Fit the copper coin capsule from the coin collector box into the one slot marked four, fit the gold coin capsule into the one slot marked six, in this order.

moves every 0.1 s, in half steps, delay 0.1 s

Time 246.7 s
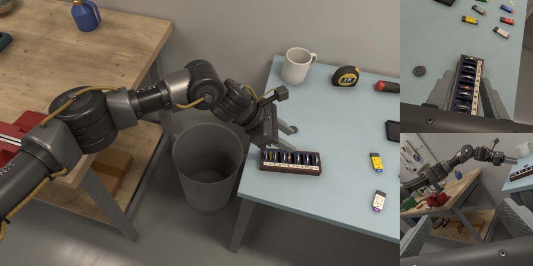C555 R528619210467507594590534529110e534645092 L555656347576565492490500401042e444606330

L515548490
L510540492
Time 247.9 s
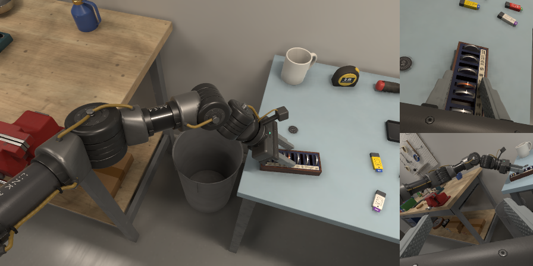C555 R528619210467507594590534529110e534645092 L558669345576564491489500401042e448614326

hold
L498502499500500500496
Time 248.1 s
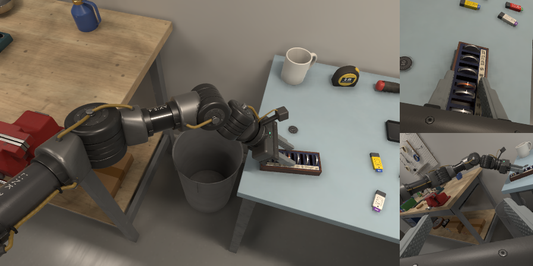C555 R528619210467507594590534529110e534645092 L558669345576564492489500401038e448614326

hold
L500502500500500500496
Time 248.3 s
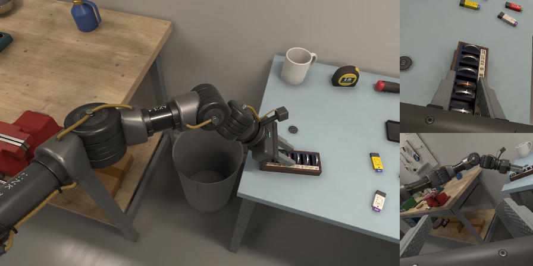C555 R528619210467507594590534529110e534645092 L557669344576564492489500401034e448614326

hold
L502502501500500500496
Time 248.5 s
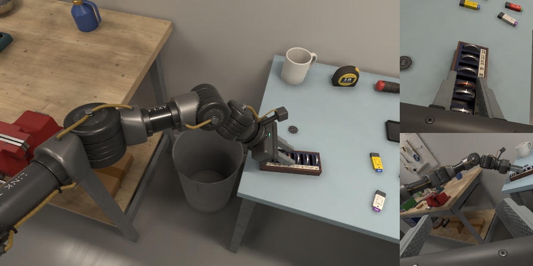C555 R528619210467507594590534529110e534645092 L557669344576564492489500401031e448614326

hold
hold
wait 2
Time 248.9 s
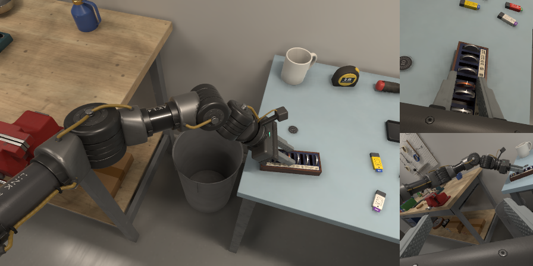C555 R528619210467507594590534529110e534645092 L557669345576564492489500401031e448614326

L500496500
L500490500
L500478500
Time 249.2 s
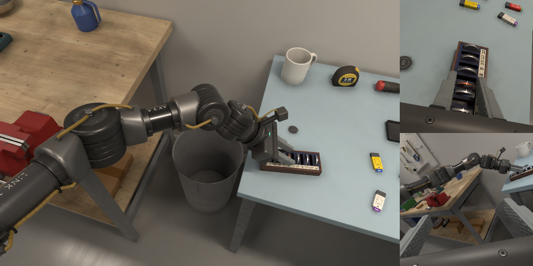C555 R528619210467507594590534529110e534645092 L557669344576564492489500401031e448614326

L500468500
L500460500
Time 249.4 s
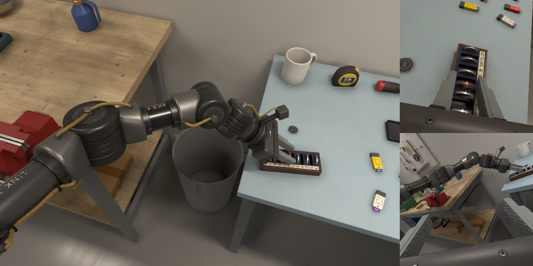C555 R528619210467507594590534529110e534645092 L557667345576564492489500401031e447613327

L500456500
L497462501
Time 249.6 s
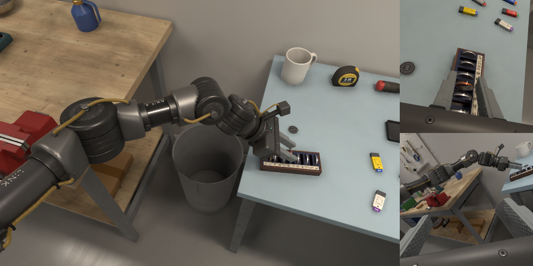C555 R528619210467507594590534529110e534645092 L558663344576564492489500401031e447611327

L492472502
L477484503
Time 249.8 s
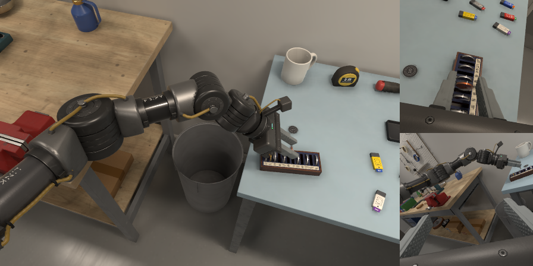C555 R528619210467507594590534529110e534645092 L557660345576564492489500401031e446609328

L465498504
L467514504
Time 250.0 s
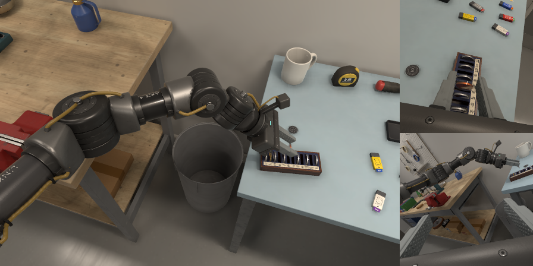C555 R528619210467507594590534529110e534645092 L555658345576564492489500401031e445608329

L483520501
L496524500
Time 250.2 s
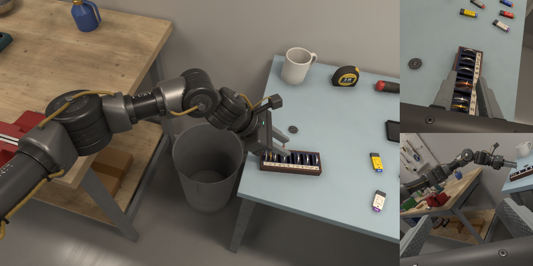C555 R528619210467507594590534529110e534645092 L552660345576564492489500401031e441609330

L500520500
L501514498
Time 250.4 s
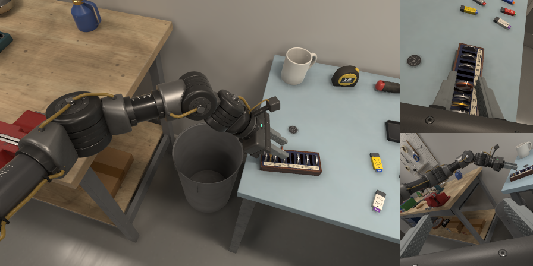C555 R528619210467507594590534529110e534645092 L552662345576564492489500401031e440611330

L498508499
hold
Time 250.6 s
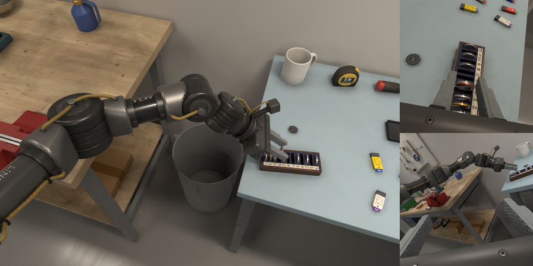C555 R528619210467507594590534529110e534645092 L552663345576564492489500401031e440611330

hold
hold
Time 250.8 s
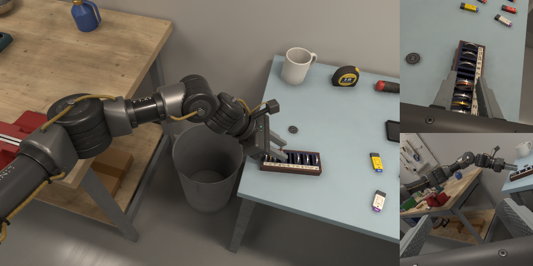C555 R528619210467507594590534529110e534645092 L551663345576564492489500401031e440612330

hold
L500502500
L498504499
L499510497
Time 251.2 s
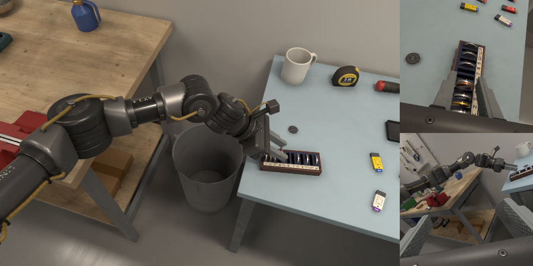C555 R528619210467507594590534529110e534645092 L551663345576564492489500401031e440612330

L500512500
L500512500
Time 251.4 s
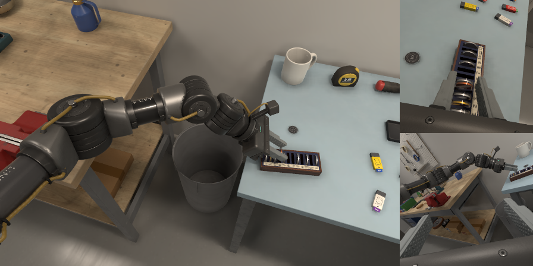C555 R528619210467507594590534529110e534645092 L551664345576564492489500401031e440612330

L500512500
L500512500
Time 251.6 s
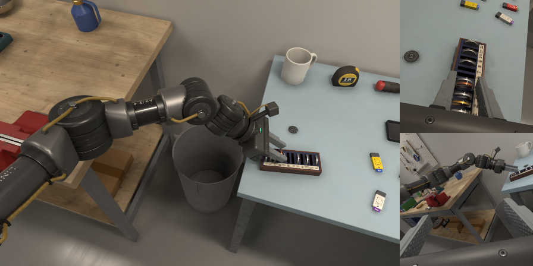C555 R528619210467507594590534529110e534645092 L551666345576564492489500401031e440613330

L500512500
L500512500
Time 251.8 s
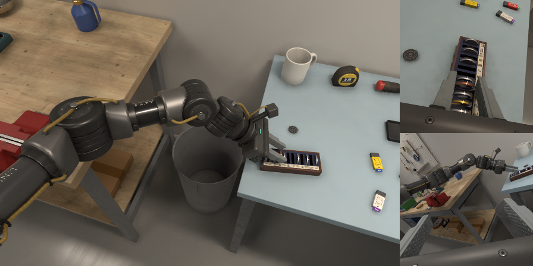C555 R528619210467507594590534529110e534645092 L551667345576564492489500401031e440613330

L500512500
L500508500
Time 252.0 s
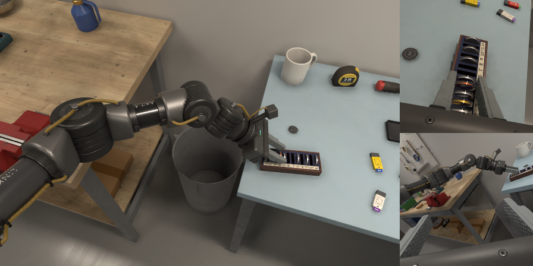C555 R528619210467507594590534529110e534645092 L552668345576564492489500401031e441614329

hold
hold
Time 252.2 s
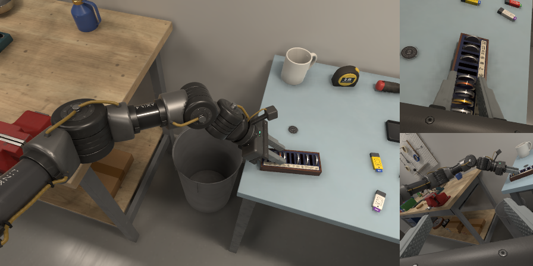C555 R528619210467507594590534529110e534645092 L552669345576564492489500401031e441614329

L498500499500500500511
hold
L500500500
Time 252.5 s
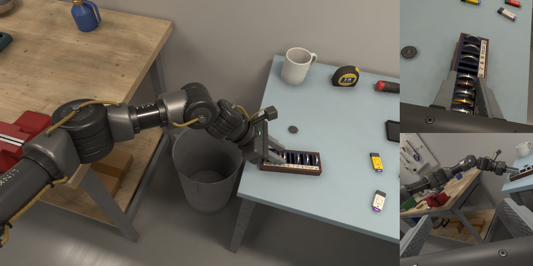C555 R528619210467507594590534529110e534645092 L551669345576564492489500401031e441614329

hold
hold
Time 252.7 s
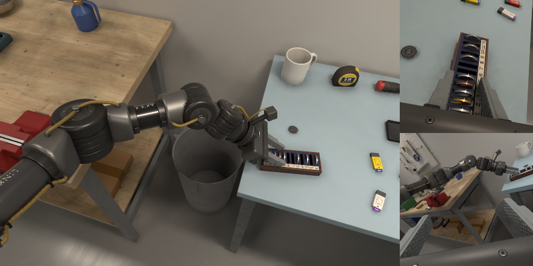C555 R528619210467507594590534529110e534645092 L551669345576564492489500401042e441614329

L500492500
L500484500
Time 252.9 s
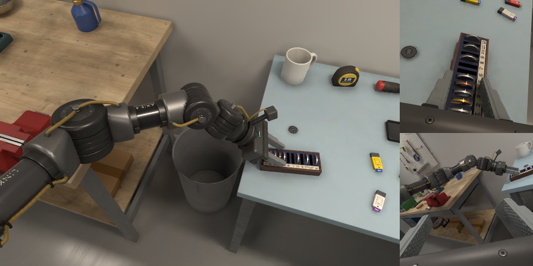C555 R528619210467507594590534529110e534645092 L552669345576564492489500401042e441614329

L497474501
L493472500
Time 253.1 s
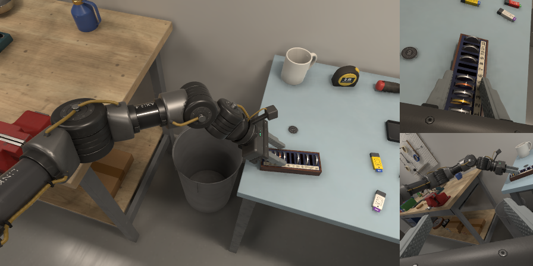C555 R528619210467507594590534529110e534645092 L552668345576564492489500401042e441614329

L480474502
L468482502
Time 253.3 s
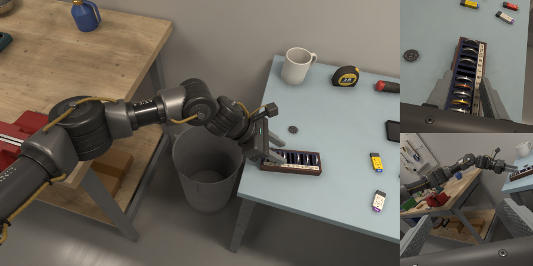C555 R528619210467507594590534529110e534645092 L551665345576564492489500401042e440613330

L467492504
L477502503
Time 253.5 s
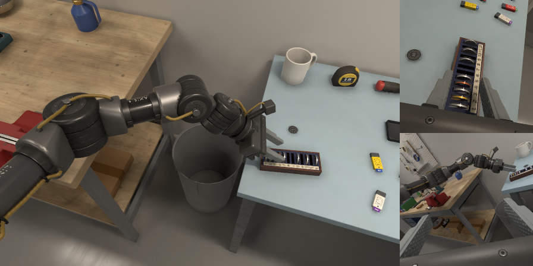C555 R528619210467507594590534529110e534645092 L548663345576564492489500401042e437612331

hold
hold
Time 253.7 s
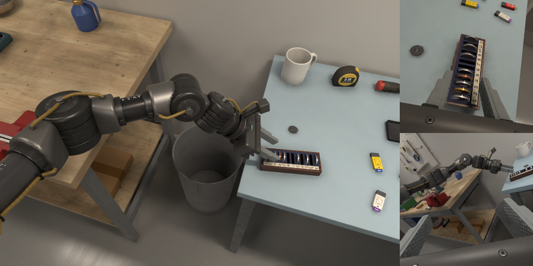C555 R528619210467507594590534529110e534645092 L546663346576564492489500401042e434612332

hold
hold
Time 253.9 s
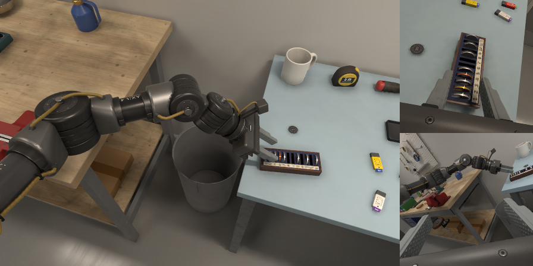C555 R528619210467507594590534529110e534645092 L546664346576564492489500401042e434612332

hold
L500514500
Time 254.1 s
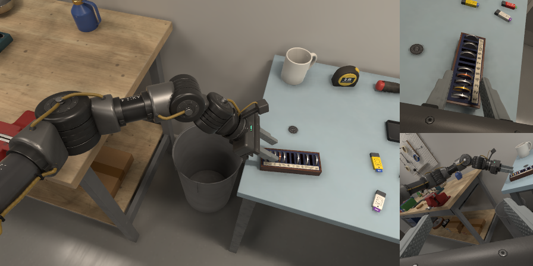C555 R528619210467507594590534529110e534645092 L546664346576564492489500401042e434612332

L500526500
L498530499
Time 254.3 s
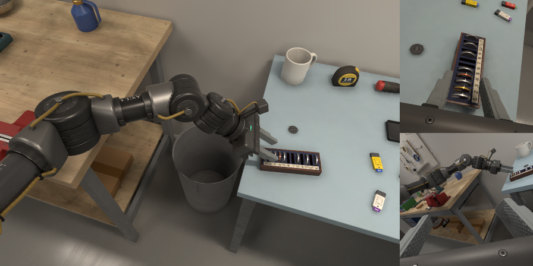C555 R528619210467507594590534529110e534645092 L546664346576564492489500401042e434612332

L499522502
L499514502
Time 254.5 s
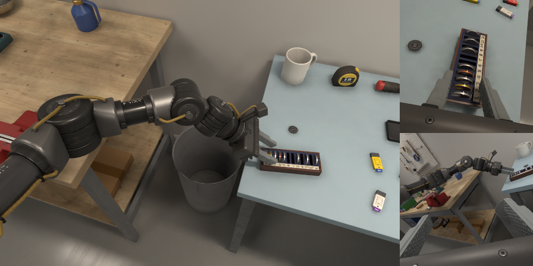C555 R528619210467507594590534528110e534645092 L546667346576564492489500401042e434614332

L500508500
hold
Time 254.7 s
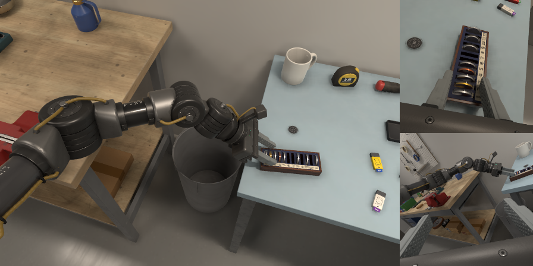C555 R528619210467507594590534529110e534645092 L545669346576564492489500401042e434614331

hold
L500502500500500500496
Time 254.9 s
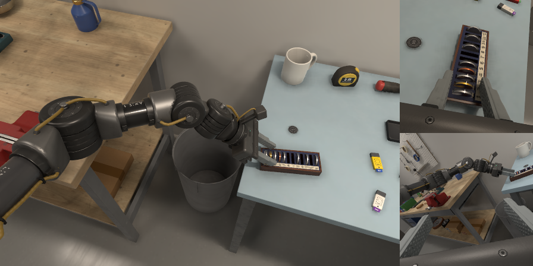C555 R528619210467507594590534529110e534645092 L546669346576564492489500401042e434615331

hold
hold
L498502499499500502496
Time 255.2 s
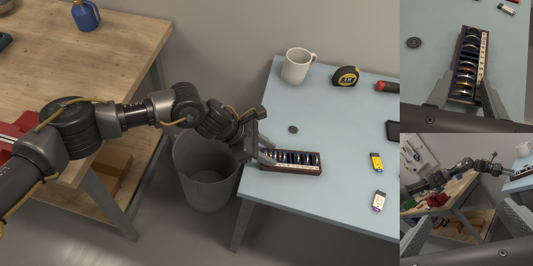C555 R528619210467507594590534529110e534645092 L546669346576564492489500401038e434615331

hold
L499502502500500500496
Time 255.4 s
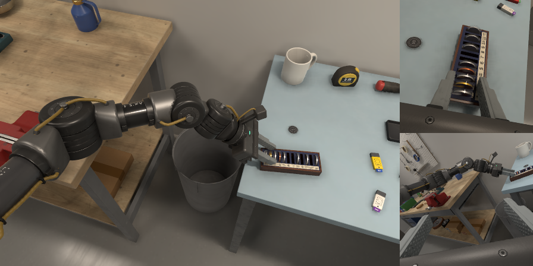C555 R528619210467507594590534529110e534645092 L545669346576564492489500401034e434615331

hold
L499502502500500500496
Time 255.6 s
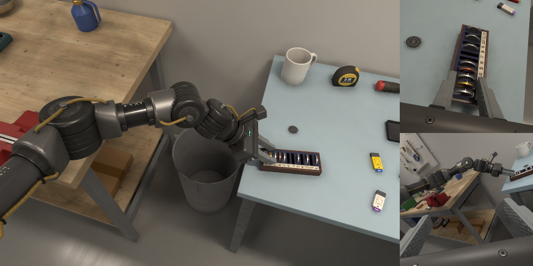C555 R528619210467507594590534529110e534645092 L545669346576564491489500401031e434615331

L500502500
hold
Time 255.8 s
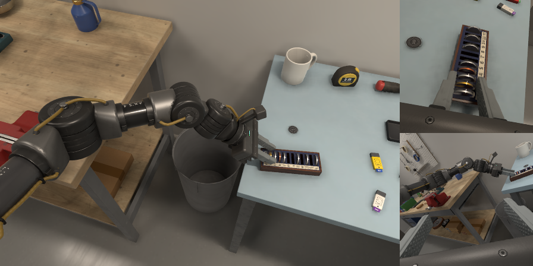C555 R528619210467507594590534529110e534645092 L545669346576564492489500401031e434615331

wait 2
L500498500
L500490500
L500478500
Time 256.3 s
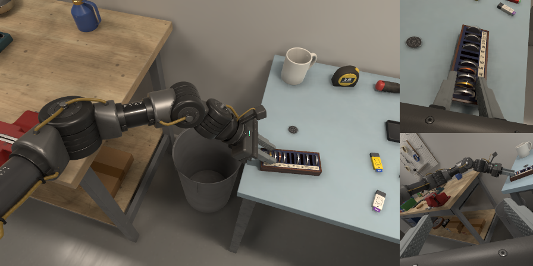C555 R528619210467507594590534529110e534645092 L545669346576564491489500401031e434615331

L502466501
L500460500
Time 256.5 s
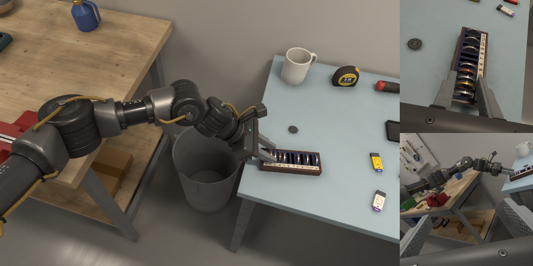C555 R528619210467507594590534529110e534645092 L545667346576564491489500401031e434614332

L501458498
L505464499
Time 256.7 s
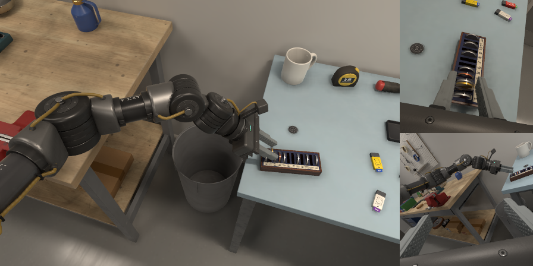C555 R528619210467507594590534529110e534645092 L545663346576564492489500401031e434612332

L513470498
L527482498
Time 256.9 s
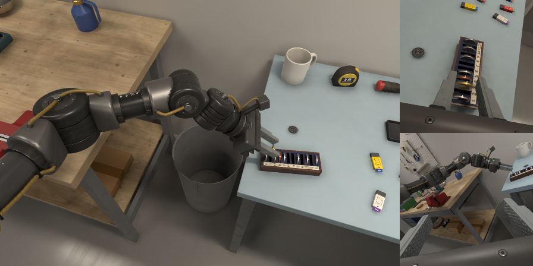C555 R528619210467507594590534529110e534645092 L546660346576564492489500401031e434610333

L541492494
L549500492
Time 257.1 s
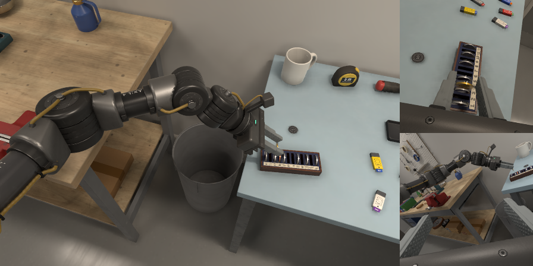C555 R528619210467507594590534529110e534645092 L549658345576564491489499401031e436609332

L548506494502500501500
L535514496
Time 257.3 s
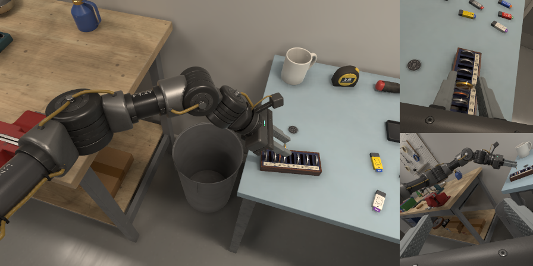C555 R528619210467507594590534528110e534645092 L554658345576564491489499401031e441609330

L520520498
L507522500
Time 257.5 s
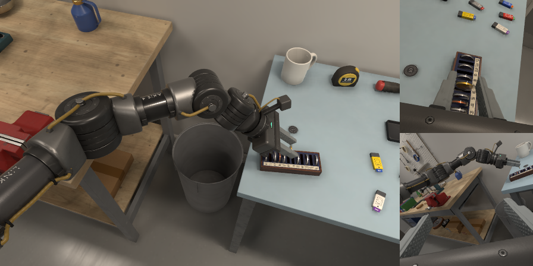C555 R528619210467507594590534528110e534645092 L557660344576565491489500401031e446609328

L500520500
L500512500
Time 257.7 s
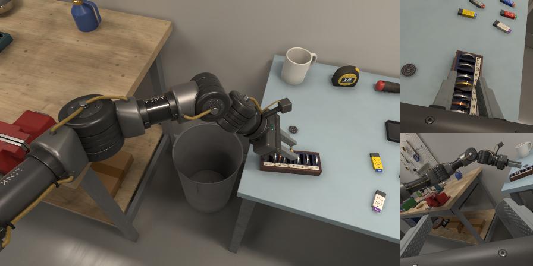C555 R528619210467507594590534528110e534645092 L557662344576565492489500401031e447610328

L500508500
L500504500
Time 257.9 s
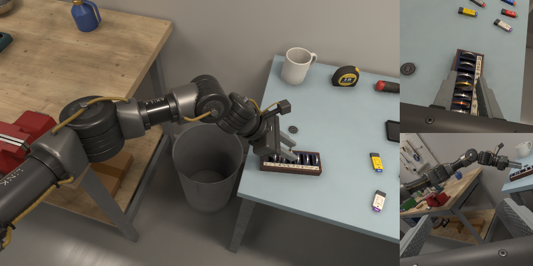C555 R528619210467507594590534529110e534645092 L557663344576565492489500401031e447610327

hold
hold
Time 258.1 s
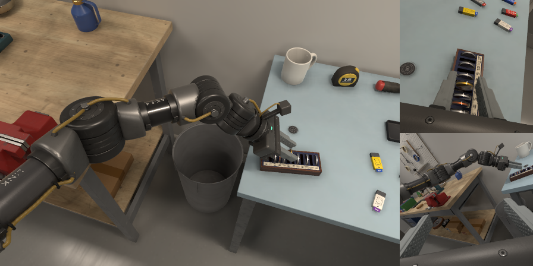C555 R528619210467507594590534529110e534645092 L557663344576565492489500401031e447611327

hold
L498502499
L498504499
L498508499
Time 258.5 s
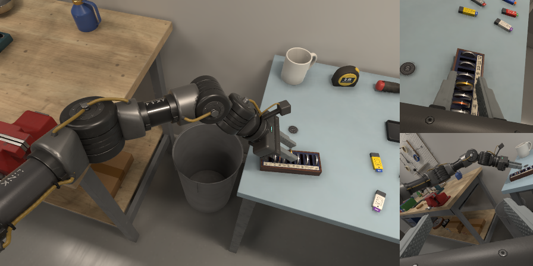C555 R528619210467507594590534528110e534645092 L557664344576565492489500401031e447611327

L500510500
L500514500
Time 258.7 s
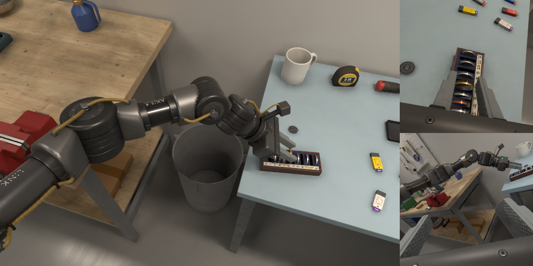C555 R528619210467507594590534529110e534645092 L557664344576565492489500401031e447611327

L500512500
L500512500
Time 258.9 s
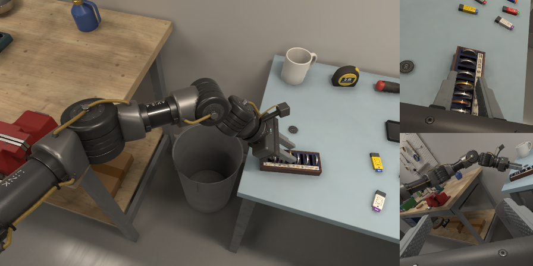C555 R528619210467507594590534528110e534645092 L557666344576565492489500401031e447612327

L500512500
L500512500
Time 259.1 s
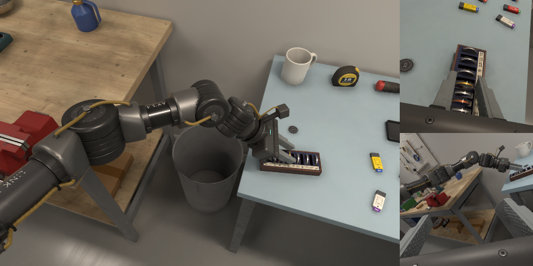C555 R528619210467507594590534529110e534645092 L557667344576565492489500401031e447612327

L500512500
L500508500
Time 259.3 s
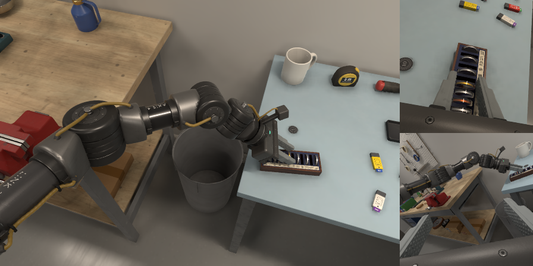C555 R528619210467507594590534529110e534645092 L557668344576565492489500401031e447613326

hold
hold
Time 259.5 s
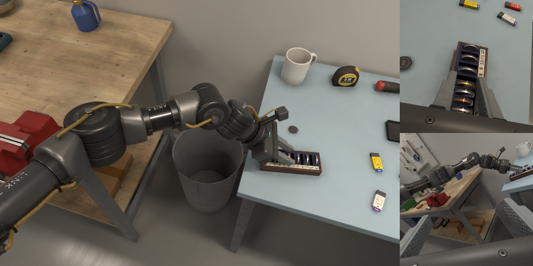C555 R528619210467507594590534529110e534645092 L557669344576565492489500401031e448613326

L498500499500500500511
hold
hold
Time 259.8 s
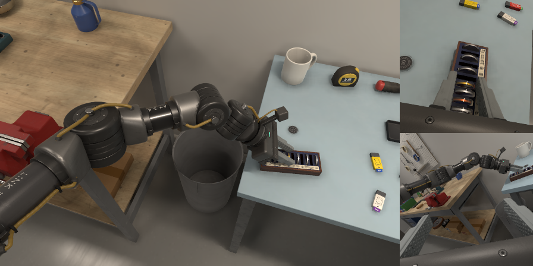C555 R528619210467507594590534529110e534645092 L557669344576565492489500401031e448613326

L500500500
hold
